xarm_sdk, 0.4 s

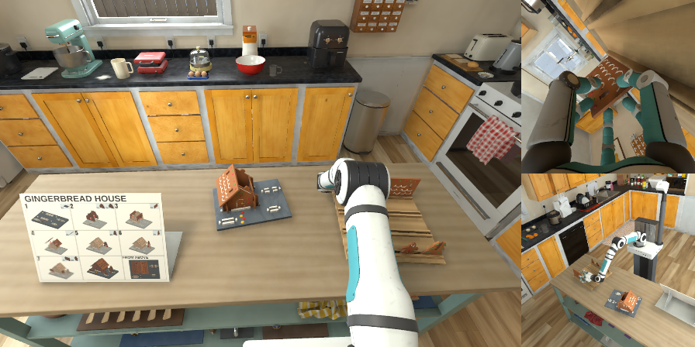R 720 -331 942, 12 -96 -24, 99 11 5, 49, tips 0 -31 147, 33 -11 146, 19 26 147, -19 27 147, -32 -10 146. Base. Camera 27 183 1675, 73 -2 -68, -3 -100 0
arm.set_servo_cartesian([720.1, -331.1, 941.9, 167.2, 75.8, 84.1])
arm.set_gripper_position(262)
arm.move_thumb(0.0, -31.2, 146.5)
arm.move_index(33.0, -10.9, 146.3)
arm.move_middle(19.5, 26.5, 146.6)
arm.move_ring(-19.4, 26.6, 146.6)
arm.move_little(-32.2, -10.3, 146.5)
base.move(0.0, 0.0, 0.0)

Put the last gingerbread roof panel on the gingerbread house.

arm.set_servo_cartesian([720.0, -333.6, 941.7, 167.0, 75.8, 84.0])
arm.set_gripper_position(181)
arm.move_thumb(0.0, -23.0, 146.5)
arm.move_index(26.7, -8.5, 146.3)
arm.move_middle(14.8, 20.1, 146.7)
arm.move_ring(-14.7, 20.2, 146.7)
arm.move_little(-24.2, -7.7, 146.5)
base.move(0.0, -0.1, 0.0)
